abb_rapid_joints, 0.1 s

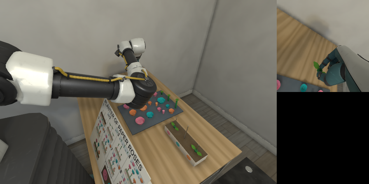R joints 9 61 92 61 -62 -1, 472 -538 263, 0 0 -100, 100 3 0, 1, tips 15 34 124, 16 58 125, 6 44 72, -10 40 64, -21 39 58. Torso joints 449. Base. Camera -268 -396 697, 75 -18 -63, -27 -96 -5
MoveAbsJ [8.6,60.7,91.5,61.0,-62.1,-0.8], vmax, fine, tool0;
g_MoveTo 1.3;
Set_thumb [15.2,34.3,124.1];
Set_index [16.0,57.6,125.5];
Set_middle [6.5,43.6,72.2];
Set_ring [-9.7,40.5,63.9];
Set_little [-21.4,39.0,57.7];
Set_torso [449.1];
Set_base [0.0,0.0,0.0];

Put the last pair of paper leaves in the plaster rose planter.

MoveAbsJ [8.5,60.8,91.7,60.9,-62.1,-0.6], vmax, fine, tool0;
g_MoveTo 0.1;
Set_thumb [15.3,36.9,123.4];
Set_index [16.4,54.8,124.7];
Set_middle [6.4,43.5,72.8];
Set_ring [-9.7,40.6,63.9];
Set_little [-21.2,39.0,57.5];
Set_base [0.0,1.2,-0.4];
